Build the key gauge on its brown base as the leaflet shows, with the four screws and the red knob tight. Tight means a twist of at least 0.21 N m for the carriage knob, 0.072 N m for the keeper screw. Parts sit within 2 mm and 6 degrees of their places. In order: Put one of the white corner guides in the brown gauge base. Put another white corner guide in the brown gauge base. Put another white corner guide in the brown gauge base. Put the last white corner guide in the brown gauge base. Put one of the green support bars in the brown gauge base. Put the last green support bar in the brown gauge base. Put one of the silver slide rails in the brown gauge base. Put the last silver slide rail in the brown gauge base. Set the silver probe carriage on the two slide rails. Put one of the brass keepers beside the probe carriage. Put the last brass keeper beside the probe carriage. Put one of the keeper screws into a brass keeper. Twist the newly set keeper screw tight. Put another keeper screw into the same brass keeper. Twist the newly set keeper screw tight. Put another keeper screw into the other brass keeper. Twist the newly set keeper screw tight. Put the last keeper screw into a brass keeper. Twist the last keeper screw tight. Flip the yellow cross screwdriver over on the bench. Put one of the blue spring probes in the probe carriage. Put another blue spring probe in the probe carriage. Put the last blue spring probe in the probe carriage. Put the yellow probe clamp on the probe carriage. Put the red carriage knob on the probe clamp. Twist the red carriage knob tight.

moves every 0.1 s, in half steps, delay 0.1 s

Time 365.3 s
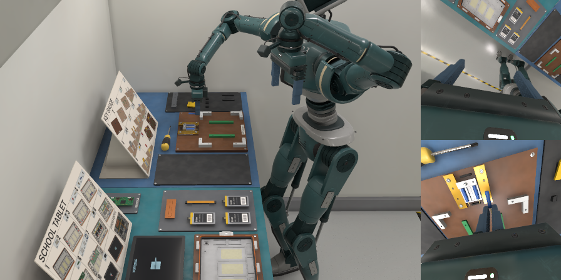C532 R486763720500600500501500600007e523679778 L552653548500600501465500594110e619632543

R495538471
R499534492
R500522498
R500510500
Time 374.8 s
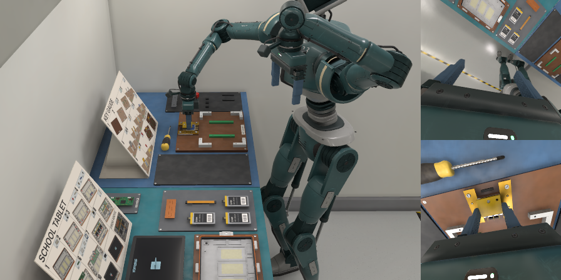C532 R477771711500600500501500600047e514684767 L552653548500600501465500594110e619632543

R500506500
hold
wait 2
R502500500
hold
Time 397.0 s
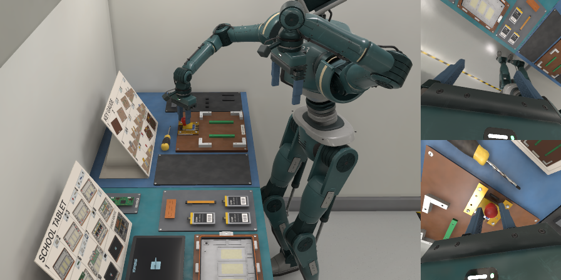C532 R472767711500600500422500563035e516689768 L552653548500600501465500594110e619632543

R500500500500388500500e494490497
R500500500500388500500
R498500500500388500500
R500500500500386500500
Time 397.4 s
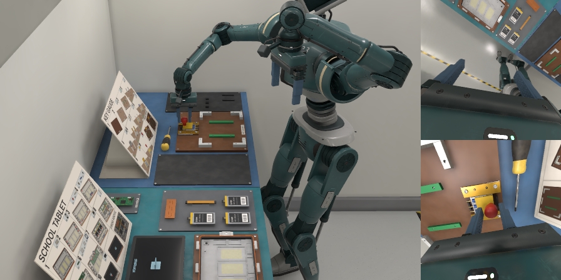C532 R472767711500600500401500485035e515687767 L552653548500600501465500594110e619632543

R500500500500386500500
R500500500500388500500
R500500500500388500500
R500500500500386500500e494490497
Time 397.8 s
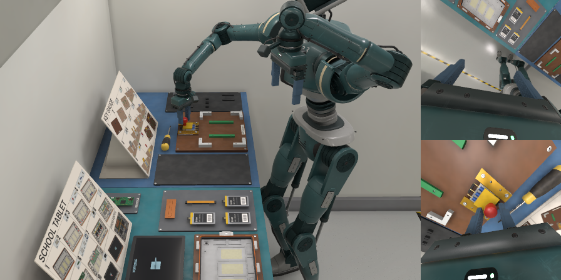C532 R472767711500600500445500417035e515687767 L552653548500600501465500594110e619632543

R500500500500384500500
R500500500500386500500
R502500500500388500500
R500500500500394500500
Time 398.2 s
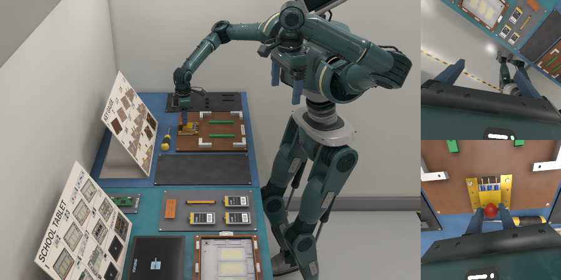C532 R472767711500600500524500403035e514685767 L552653548500600501465500594110e619632543

R498500500500434500500
hold
R500500500500496500500
R500500500500500500465
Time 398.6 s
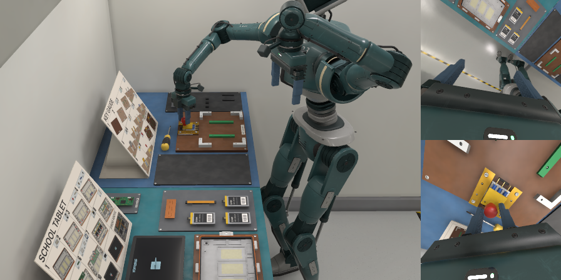C532 R472767711500600500568500427035e514685767 L552653548500600501465500594110e619632543

hold
hold
hold
hold
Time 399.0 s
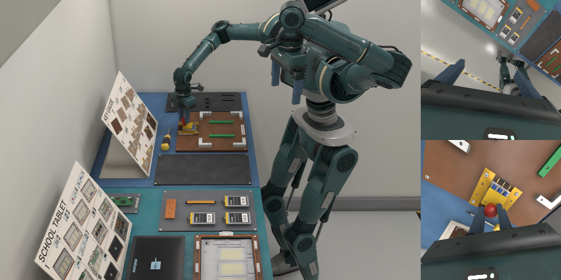C532 R472767711500600500568500427026e514685767 L552653548500600501465500594110e619632543

hold
R502500500500546500500
R502500500500592500500e500498500
R500500500500610500500
R500500500500612500500
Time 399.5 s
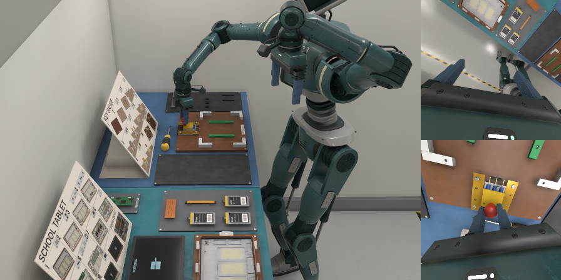C532 R472767712500600500532500405026e514685767 L552653548500600501465500594110e619632543

R500500500500614500500
R500500500500612500500
R500500498500612500500
R500500498500614500500e500500500
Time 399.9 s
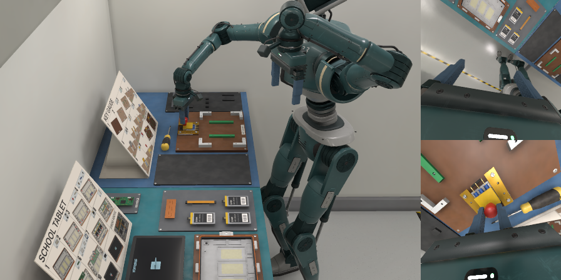C532 R472767712500600500452500412026e515687767 L552653548500600501465500594110e619632543

R500500500500614500500
R500500500500614500500
R500500500502614500500
R500500500502612500500
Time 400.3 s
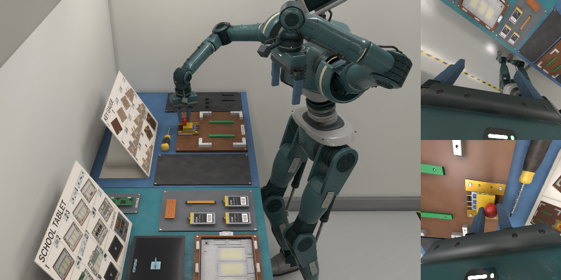C532 R472767711500600500403500477026e515687767 L552653548500600501465500594110e619632543

R500500500500612500500e500502500
R500500500500614500500
R500500500500614500500
R500500500500614500500
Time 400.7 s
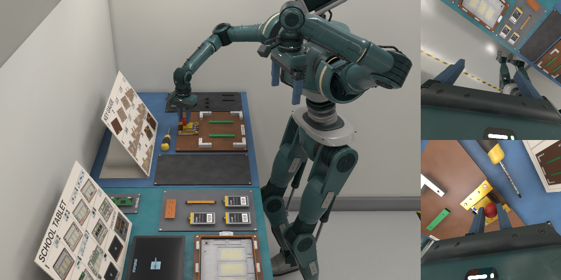C532 R472767712500600500417500556026e516688767 L552653548500600501465500594110e619632543

R500500500500612500500
R500500500500612500500e498500498
R500500500500614500500
R500500500500614500500
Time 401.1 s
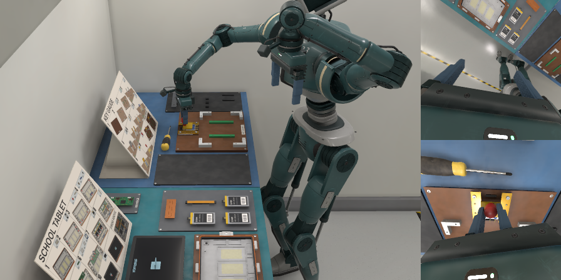C532 R472767712500600500484500599026e516689768 L552653548500600501465500594110e619632543

R500500500500616500500
R500500500500614500500
R500500500500612500500
R500500500500612500500
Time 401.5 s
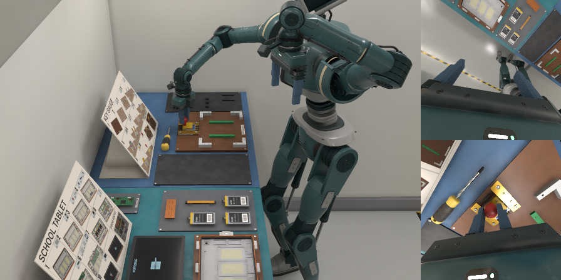C532 R472767712500600500563500578026e517691768 L552653548500600501465500594110e619632543

R500500500500614500500e498500498
R500500500500614500500
R500500500500614500500
R500500500500606500510
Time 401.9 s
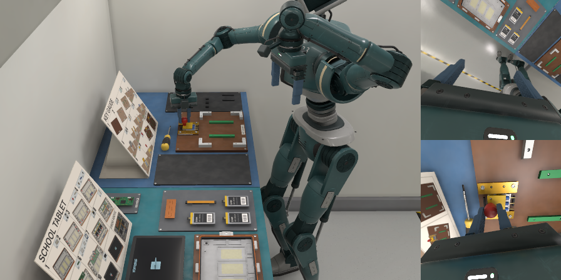C532 R472767711500600500600500507026e517692768 L552653548500600501465500594110e619632543

R500500500500570500509
hold
hold
hold
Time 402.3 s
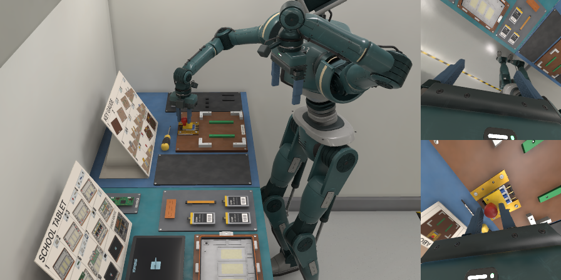C532 R472767712500600500594500467035e518693768 L552653548500600501465500594110e619632543

hold
R502500500500454500500
R500500500500408500500
R500500500500388500500
R500500500500386500500e494488499
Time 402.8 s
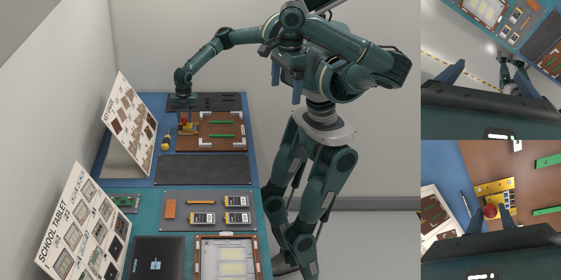C532 R472767712500600500600500509035e518693768 L552653548500600501465500594110e619632543

R500500500500388500500
R500498500500388498500
R500500500500386498500
R500500500500386500500
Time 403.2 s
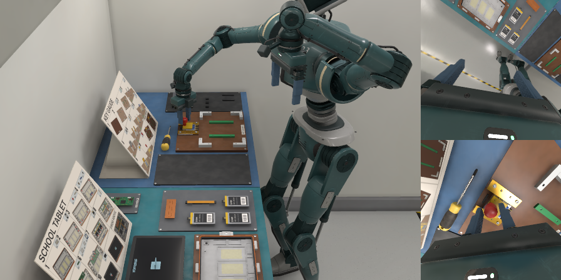C532 R472767711500600500561500579035e517691768 L552653548500600501465500594110e619632543

R500500500500388500500
R500500500500388500500e496490500
R498500500500386500500
R500500500500388500500
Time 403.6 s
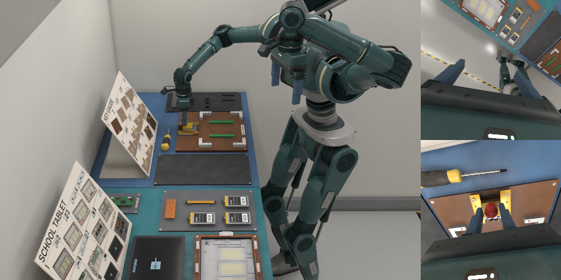C532 R472767711500600500483500599035e516690768 L552653548500600501465500594110e619632543

R500500500500388500500
R500500500500386500500
R500500502500384500500
R500500500500386498500e496488500
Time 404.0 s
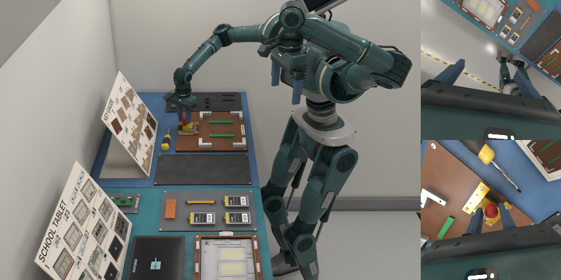C532 R472767711500600500416500554035e516689768 L552653548500600501465500594110e619632543

R500500500500386498500
R500500500500386500500
R500500500500386500500
R500498500500386500500
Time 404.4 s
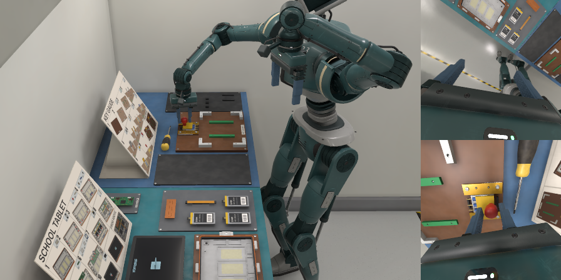C532 R472767712500600500403500474035e515688767 L552653548500600501465500594110e619632543

R500500500500388500500
R500500500500388500500e496490500
R500500500500388500500
R500500500498386500500
